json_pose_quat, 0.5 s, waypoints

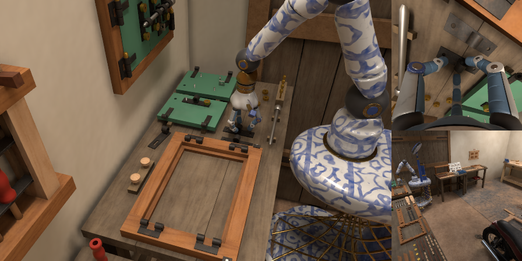R 406 -24 834, 0 0 -100, 100 -5 0, 40, tips 0 -28 147, 24 14 147, -24 14 147. Base. Camera 275 882 1557, 24 -73 -64, -95 -30 -1
{"arm": {"position": [0.406, -0.024, 0.834], "rotation": [0.001, 0.725, 0.689, 0.000], "gripper": 0.040, "thumb": [0.000, -0.028, 0.147], "index": [0.024, 0.014, 0.147], "middle": [-0.024, 0.014, 0.147]}, "base": [0.000, 0.000, 0.000]}

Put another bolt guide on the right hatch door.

{"arm": {"position": [0.406, -0.024, 0.827], "rotation": [0.001, 0.725, 0.689, 0.002], "gripper": 0.033, "thumb": [0.000, -0.023, 0.147], "index": [0.019, 0.011, 0.147], "middle": [-0.019, 0.011, 0.147]}}
